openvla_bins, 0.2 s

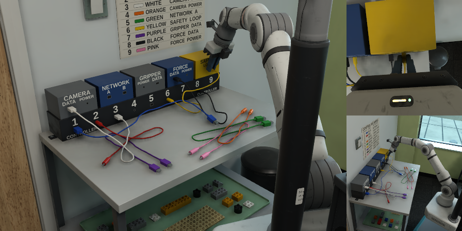R 149 -188 1511, -25 69 68, 78 -28 57, 11. Camera 574, -2 -91 -42

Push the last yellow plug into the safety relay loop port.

130 129 126 127 128 128 0
